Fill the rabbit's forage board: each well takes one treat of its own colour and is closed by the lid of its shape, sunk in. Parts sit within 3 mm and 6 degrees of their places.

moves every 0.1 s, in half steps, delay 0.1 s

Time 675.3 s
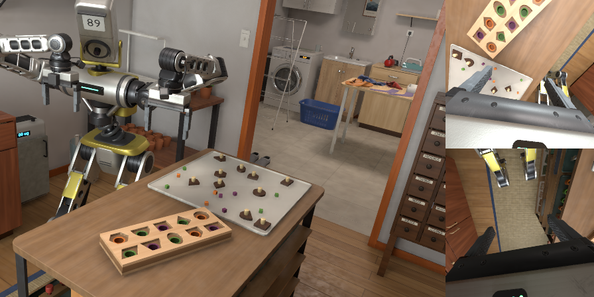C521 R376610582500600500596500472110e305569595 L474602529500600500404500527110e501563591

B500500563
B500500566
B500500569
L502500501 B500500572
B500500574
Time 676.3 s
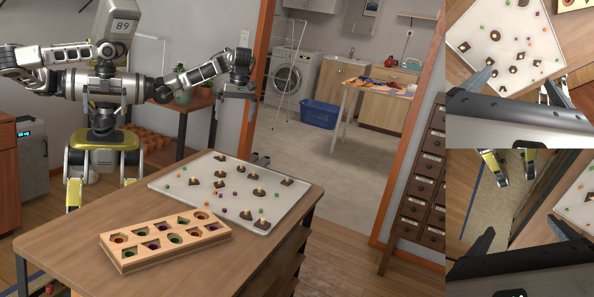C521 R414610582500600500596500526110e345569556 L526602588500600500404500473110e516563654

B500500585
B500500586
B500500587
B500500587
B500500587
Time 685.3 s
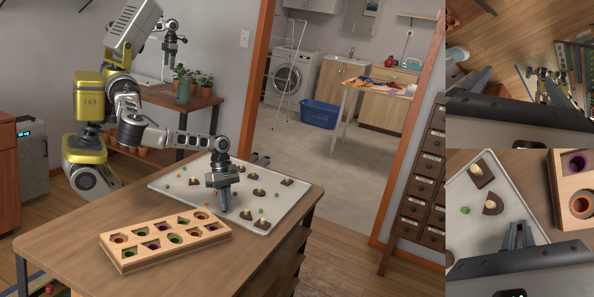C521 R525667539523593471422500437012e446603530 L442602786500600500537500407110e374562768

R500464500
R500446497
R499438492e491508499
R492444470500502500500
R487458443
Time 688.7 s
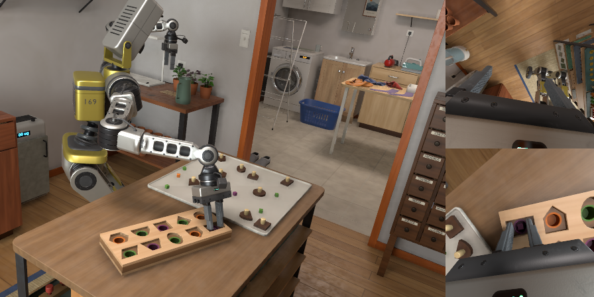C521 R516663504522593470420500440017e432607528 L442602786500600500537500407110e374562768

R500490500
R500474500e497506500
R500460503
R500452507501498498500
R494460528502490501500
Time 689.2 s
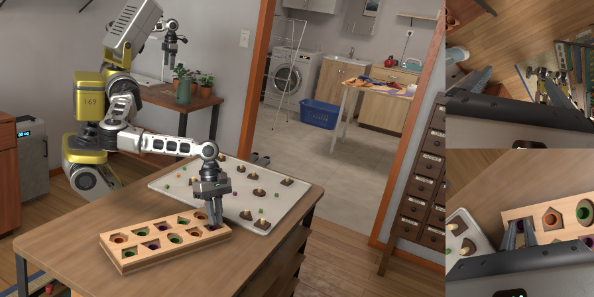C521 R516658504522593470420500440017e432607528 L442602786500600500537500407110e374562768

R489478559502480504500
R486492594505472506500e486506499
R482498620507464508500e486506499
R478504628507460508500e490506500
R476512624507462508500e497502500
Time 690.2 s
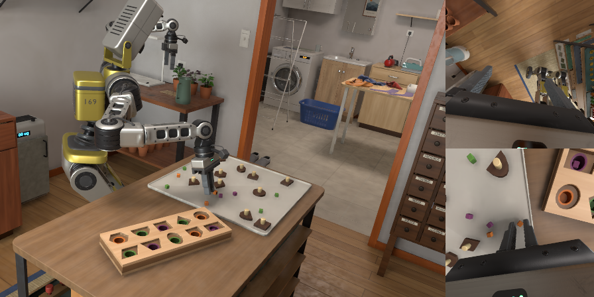C521 R510658548523596488456499410017e430608528 L442602786500600500537500407110e374562768

hold
hold
hold
R503500500502488501509
R502500501500474500500
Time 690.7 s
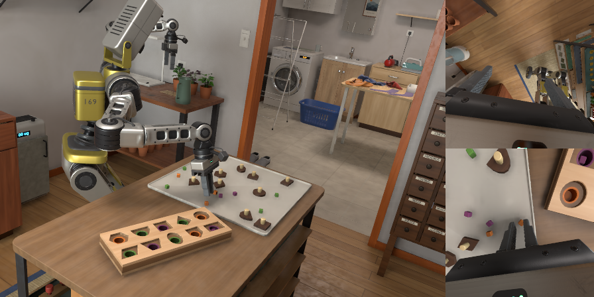C521 R510659548524597489457500410017e430607528 L442602786500600500537500407110e374562768

R500500500500454500500
R499500502500436500500e478508499
R499500502500434500500
R499500502500440500500
R499500502500456500500
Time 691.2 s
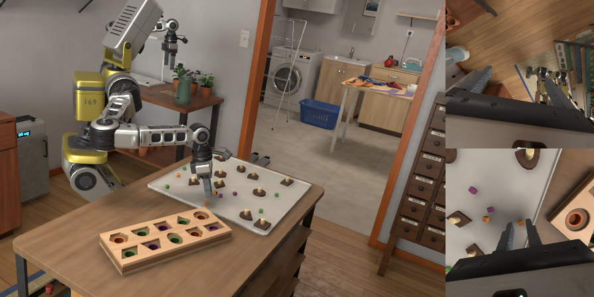C521 R510659549526597501505500400026e426608528 L442602786500600500537500407110e374562768

R500500500500472500500
hold
hold
R500500500500500500500
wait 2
R500510500
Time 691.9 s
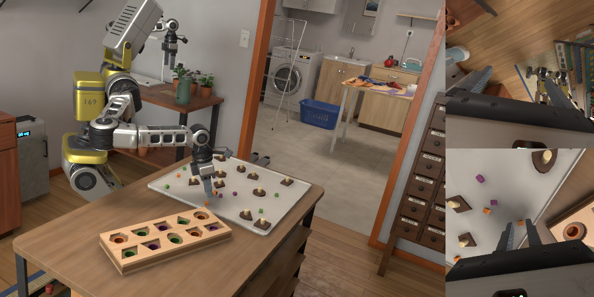C521 R510659549525597506523500403026e426608528 L442602786500600500537500407110e374562768

R499522502e502506501
R500532503e502508501
R502534501
R500526500
R500516500
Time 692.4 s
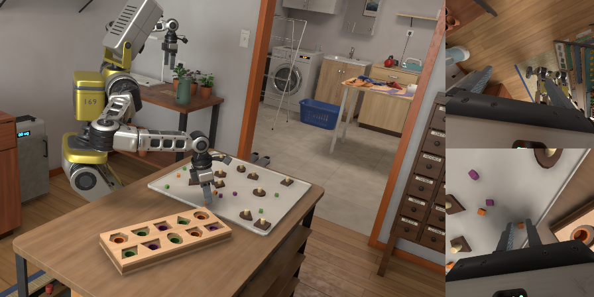C521 R510666549525597506523500403026e426609528 L442602786500600500537500407110e374562768

R500508500
hold
hold
hold
R500498500500500500474
hold
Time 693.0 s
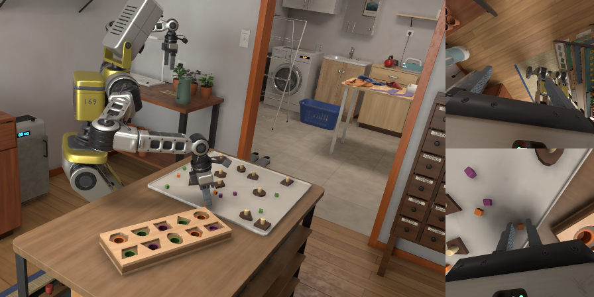C521 R510667549525597506523500403026e426608528 L442602786500600500537500407110e374562768

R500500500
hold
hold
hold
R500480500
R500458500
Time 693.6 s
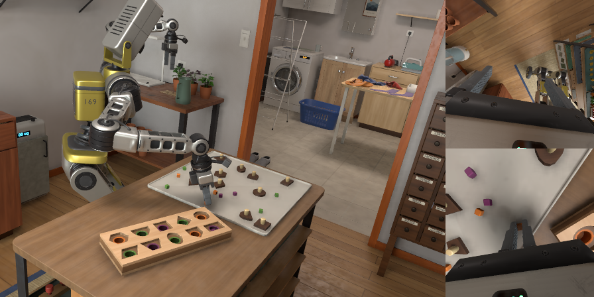C521 R510667549525597506522500403012e426608528 L442602786500600500537500407110e374562768

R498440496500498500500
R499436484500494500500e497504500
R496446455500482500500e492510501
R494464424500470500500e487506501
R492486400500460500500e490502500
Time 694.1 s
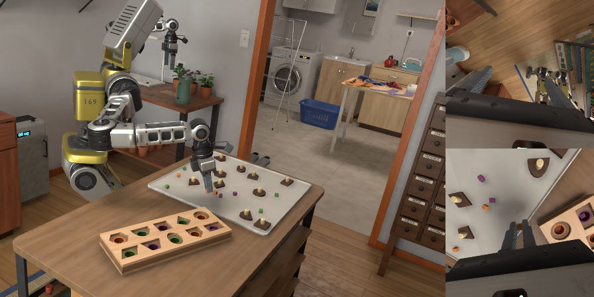C521 R509652542525597508532500405013e425609528 L442602786500600500537500407110e374562768

R489504393500456500500e500502500
R490520411500464500500e504504501
R495528439498474499500
R498524469497486500500
R498516489
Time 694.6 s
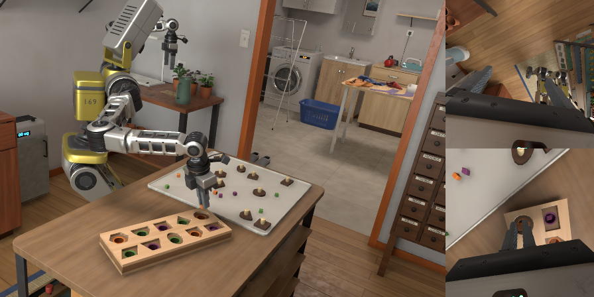C521 R506655520521596516559500419012e425610528 L442602786500600500537500407110e374562768

hold
R500502500
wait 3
R500504500
R500510500
R500516500
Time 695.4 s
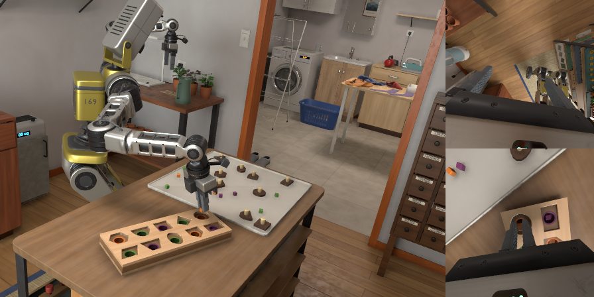C521 R506657520521597515560500420012e425610528 L442602786500600500537500407110e374562768

R497520500
R500520500
R500518500
R500514500
R500510500
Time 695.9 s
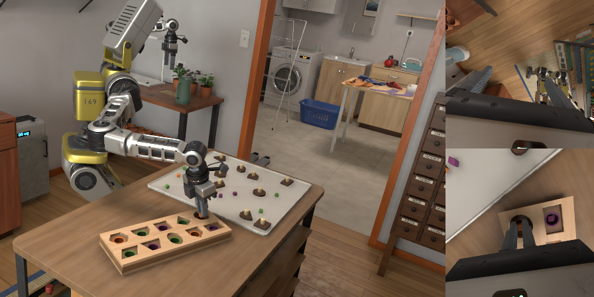C521 R506662520521597515560500420012e425610528 L442602786500600500537500407110e374562768

hold
hold
hold
R500500500500500500514
R500500500500500500505
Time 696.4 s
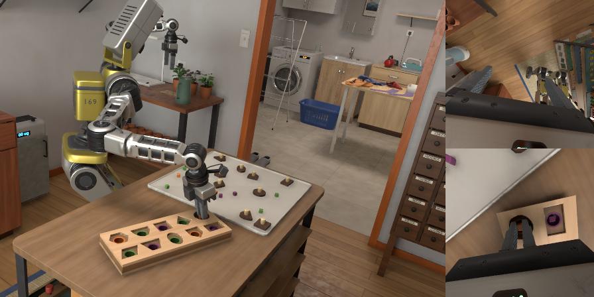C521 R506663520521597515560500420012e424610528 L442602786500600500537500407110e374562768

hold
hold
R500490500
R500474500
R503460502
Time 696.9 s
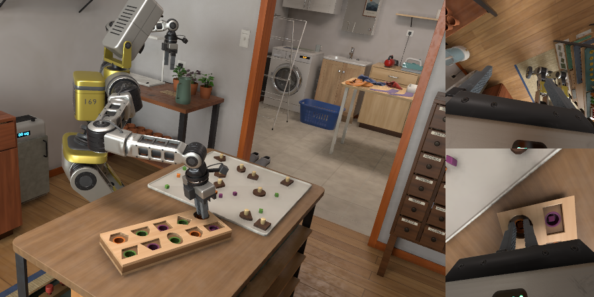C521 R506662520521597515560500420017e424610528 L442602786500600500537500407110e374562768

R506452505500502500500e507502500
R524460515499510502500
R552476528498524503500
R581490542496536505500
R601498554498546506500
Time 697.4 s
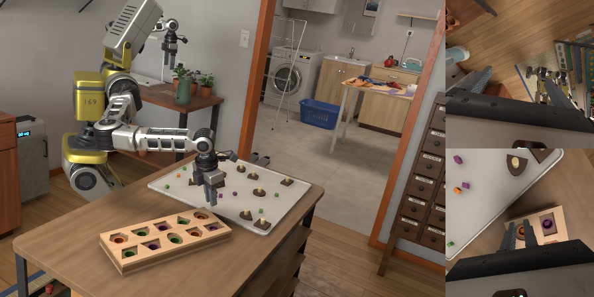C521 R514652524521597512549500413017e430608528 L442602786500600500537500407110e374562768

R613500563497552508500
R614502564497554508500
R610504563498552506500
R604510558498548506500
R588520549499540504500
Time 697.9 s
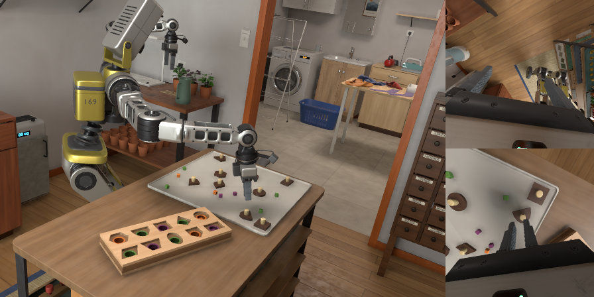C521 R544653540517599501505500400017e459600535 L442602786500600500537500407110e374562768

R563530536499530504500
R536528519500520503500e543494536 Le498500499
R517520507
R504510501
hold
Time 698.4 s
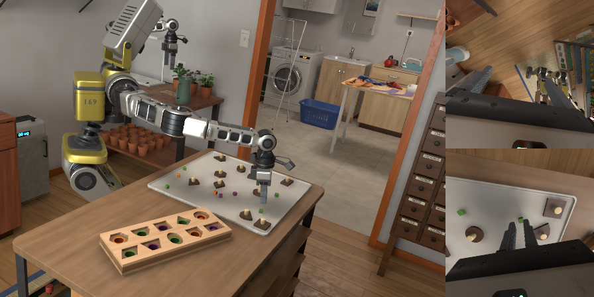C521 R556659546513599498485500401017e477598547 L442602786500600500537500407110e374562768

hold
hold
R500510500500500500509
R500522500500498500500
R501532498
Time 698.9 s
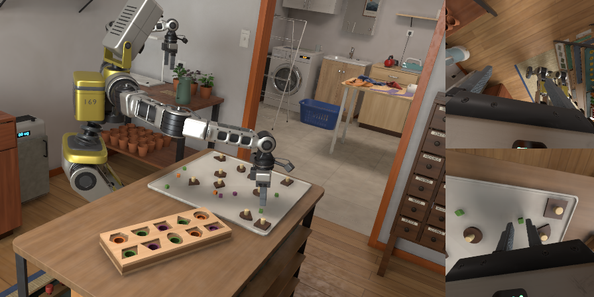C521 R556661546514599498485500401026e477599547 L442602786500600500537500407110e374562768

R500534500498498499500
R502526501
R500516500500498500500
R500508500
hold
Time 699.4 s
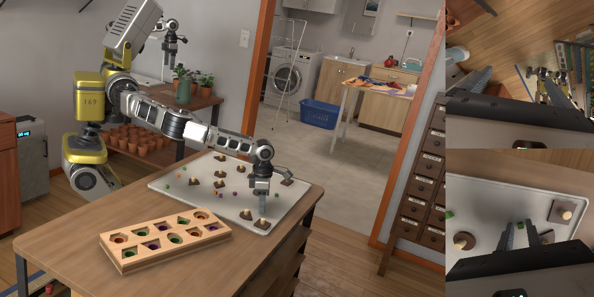C521 R556668546514599498487500401026e478600547 L442602786500600500537500407110e374562768

hold
hold
R500500500500500500474
hold
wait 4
R500482500
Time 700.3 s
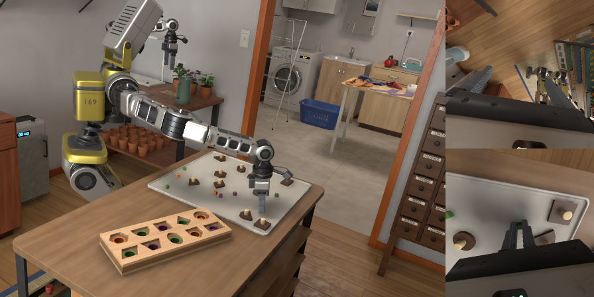C521 R556668546514599498487500401012e478601547 L442602786500600500537500407110e374562768

R500462500
R498444499
R493438492500498500500
R477444478500492500500
R456458458500484500500
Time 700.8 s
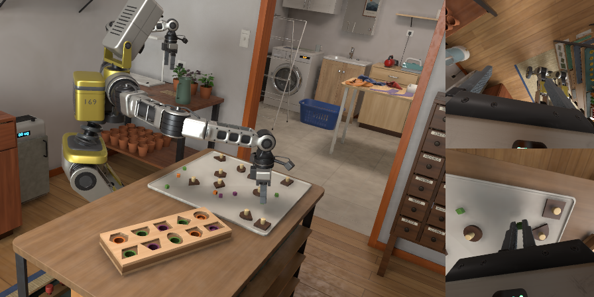C521 R556657546514599498487500401012e476598546 L442602786500600500537500407110e374562768

R433476436500478500500
R418490423500472500500
R411500415502470501500
R411500415502470501500
R411502415499470502500
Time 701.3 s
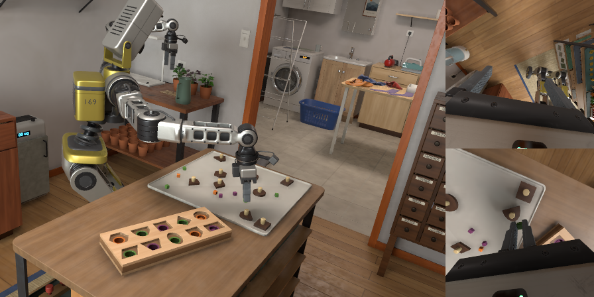C521 R537651529515599501509500400012e457601534 L442602786500600500537500407110e374562768

R408502416499470502500e427526479
R409500414500470500500
R411502415500468500500
R409502414499468502500
R410502417499470502500e458508494
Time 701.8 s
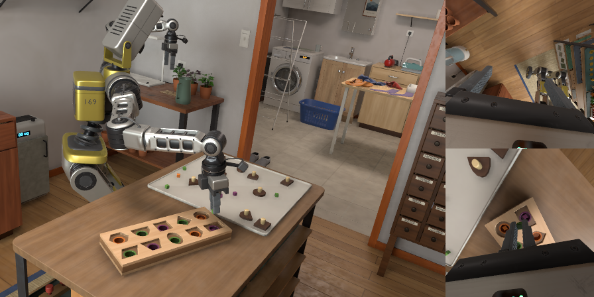C521 R512651506514599505537500407012e437606529 L442602786500600500537500407110e374562768

R418506423500472500500e468510496
R428514432500476500500e474506498
R446522448499482502500e486504499
R463524466499488502500
R483520483
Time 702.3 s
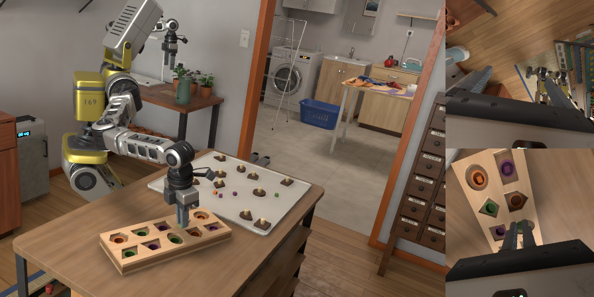C521 R491654488512599508557500418012e429608528 L442602786500600500537500407110e374562768

R495514494500498500500
hold
hold
hold
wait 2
R500506500
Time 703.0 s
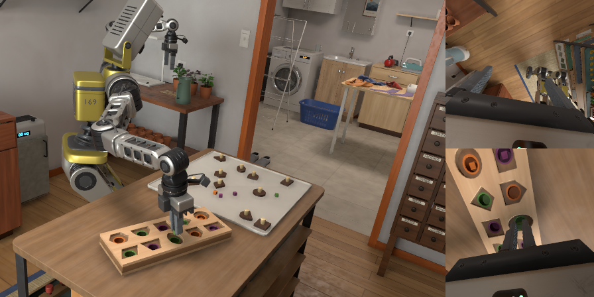C521 R489657485511599509560500420012e428608528 L442602786500600500537500407110e374562768

R499512502
R499516502
R500518500
R500520500
R498520499
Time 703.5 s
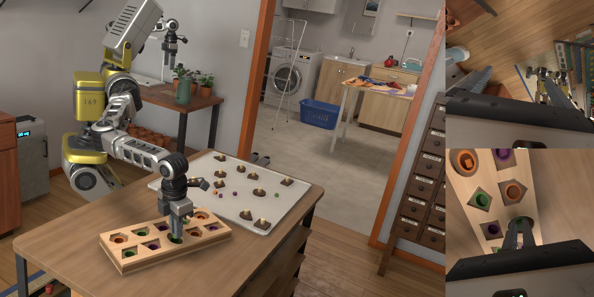C521 R489661486511599509560500420012e428609528 L442602786500600500537500407110e374562768

R498514499
R500508500
R500504500
hold
hold
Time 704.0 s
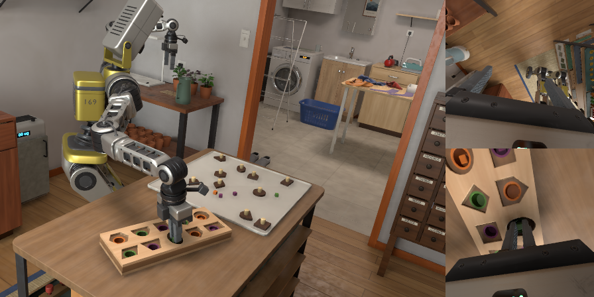C521 R488663486511599509560500420012e428610528 L442602786500600500537500407110e374562768

R500500500500500500514
R500500500500500500505
hold
hold
R500498500
R500484500
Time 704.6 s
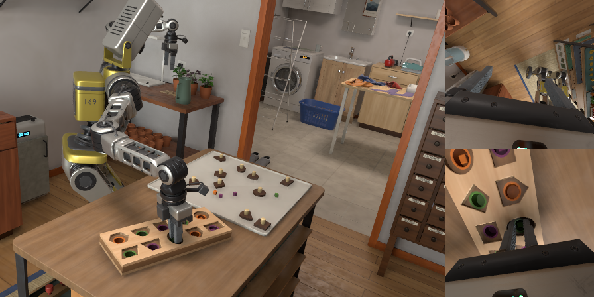C521 R488663486511599509560500420017e428610528 L442602786500600500537500407110e374562768

R500468500
R500456503
R503454510499502502500e497494500
R510466530498512503500
R517482555496522505500
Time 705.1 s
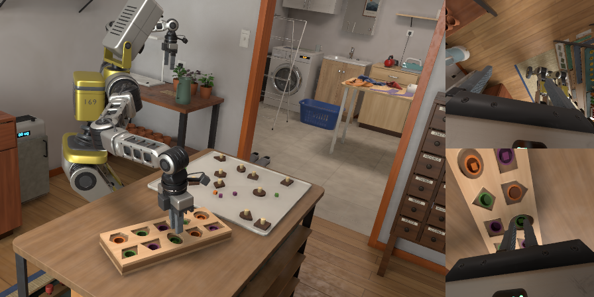C521 R489655486511599508559500419017e427608528 L442602786500600500537500407110e374562768

R524492582494532508500
R531498604496540509500e493504500
R532500615497544510500e507504500
R534500616497544510500e523496499
R534500619498546513500e537490500
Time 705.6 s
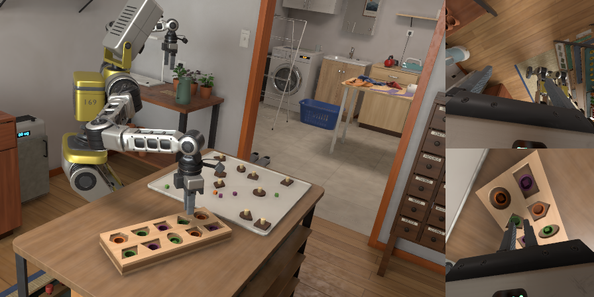C521 R496652509505600501532500405017e425608528 L442602786500600500537500407110e374562768

R534502619499546514500e550492502
R536500620501546513500e561490505
R534500619502546511500
R533500621503546512500
R533502618503544512500
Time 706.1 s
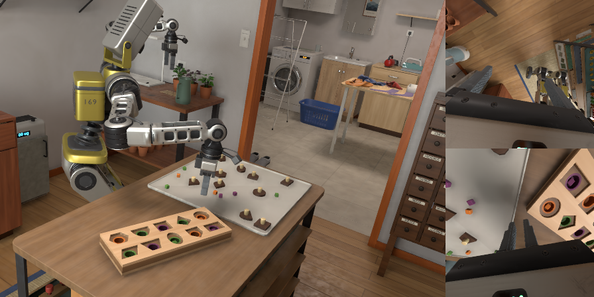C521 R506652541494600500490500400017e439605529 L442602786500600500537500407110e374562768

R531508610503540512500
R526518596503536510500
R520526571504528505500
R513528547503520502500
R506522522503510502500
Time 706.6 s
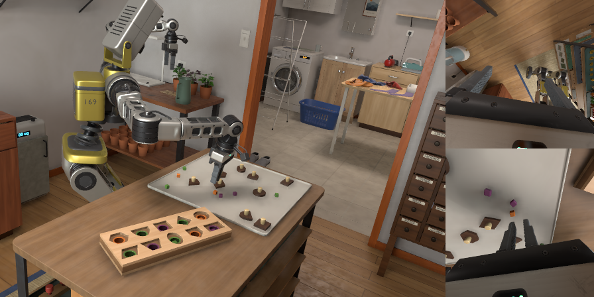C521 R514656568485599506457499410017e457601534 L442602786500600500537500407110e374562768

R502514507
hold
hold
hold
R500510500500500500509
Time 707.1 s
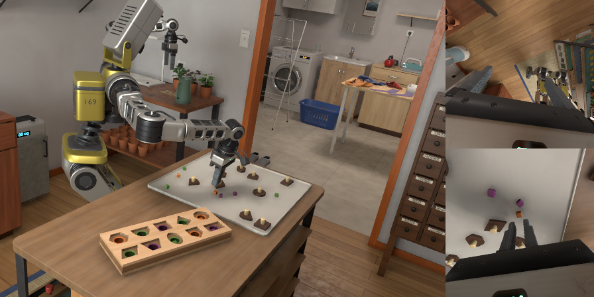C521 R515659571485598508453500412017e459601535 L442602786500600500537500407110e374562768

R500522500
R501532498
R501534498
R500528500
R500518500
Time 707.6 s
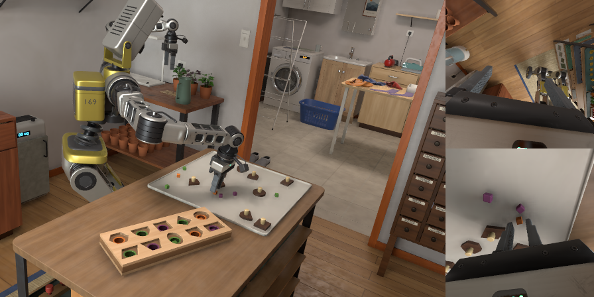C521 R515666570484598508453500412026e459601535 L442602786500600500537500407110e374562768

hold
hold
hold
R500500503500500500474
hold
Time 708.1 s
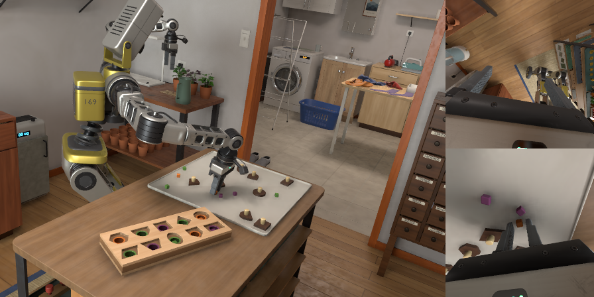C521 R515668570485598508453500412025e460601535 L442602786500600500537500407110e374562768

R500500500
hold
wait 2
R500482500
R500464500
R500446497
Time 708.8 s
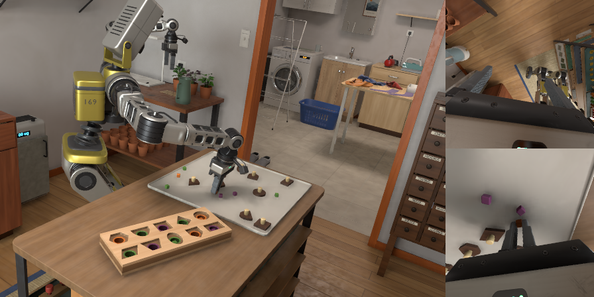C521 R515666571484598508453500412012e460601535 L442602786500600500537500407110e374562768

R497438490
R495444469500506500500
R491458441500510500500
R486476411500514500500
R483490391500518500500e452516485
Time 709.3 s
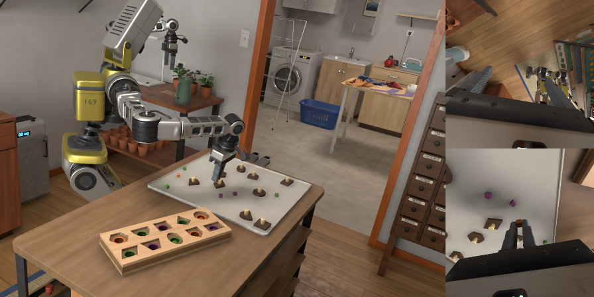C521 R514652564485598509450501413012e455601533 L442602786500600500537500407110e374562768

R480498381499520502500e453516486
R480500379499520502500e458514489
R481502377498520499500e471506492
R481502377498522499500e479504495
R481500377497522500500e494502498
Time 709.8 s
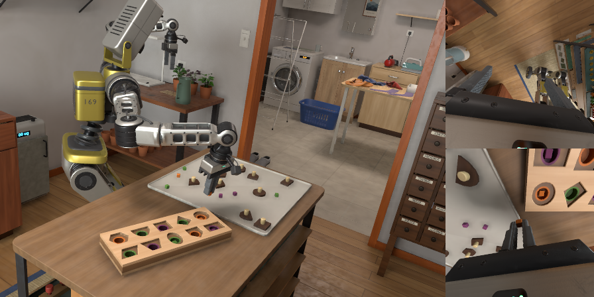C521 R508651533487598512435501424012e443604530 L442602786500600500537500407110e374562768

R481500380497520500500e506502502
R484506389497518500500
R486514403498516499500
R490522426498512499500
R495526452497508500500
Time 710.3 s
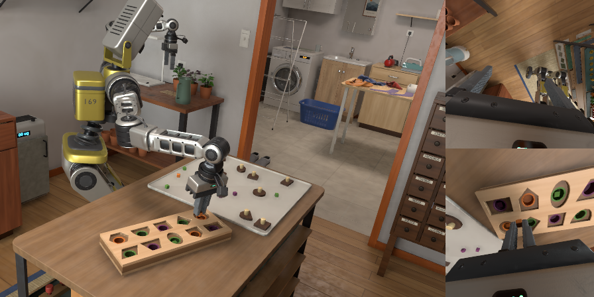C521 R502652502489598514422501437012e445604530 L442602786500600500537500407110e374562768

R500520476
R501512491
R501506498
hold
hold
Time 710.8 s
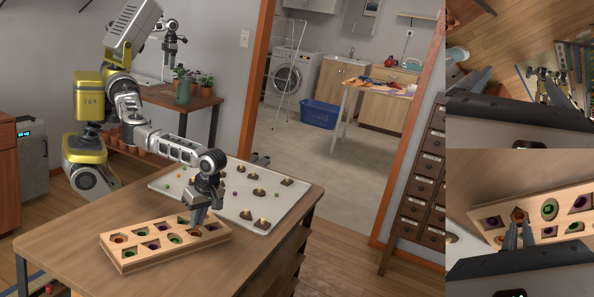C521 R501657495490599514420500440012e449603531 L442602786500600500537500407110e374562768

hold
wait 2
R500506500
R500510500
R500516500
R500518500
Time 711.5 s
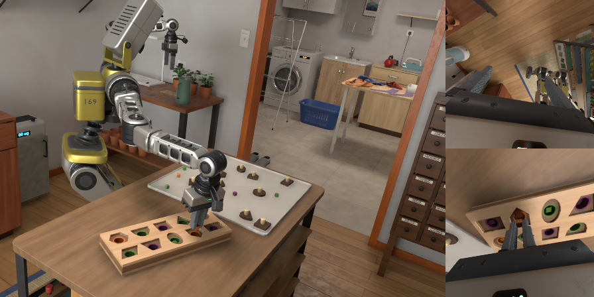C521 R501658496490599514420500440012e449603531 L442602786500600500537500407110e374562768

R500520500
R500518500
R500514500
R500510500
hold
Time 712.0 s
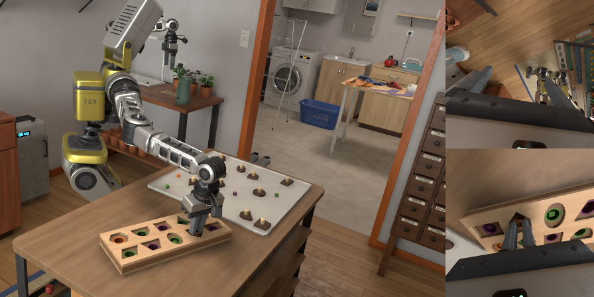C521 R501663496490599514420500440012e449603531 L442602786500600500537500407110e374562768

hold
hold
R500500500500500500514
R500500500500500500505
hold
hold
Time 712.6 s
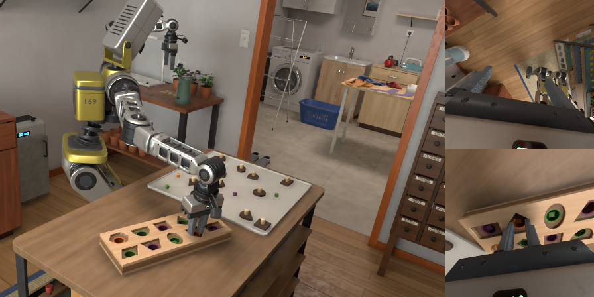C521 R501663496490599513420500440017e449603531 L442602786500600500537500407110e374562768

R500490500
R500472500
R500458503
R501452508500502500500
R507460528497508498500
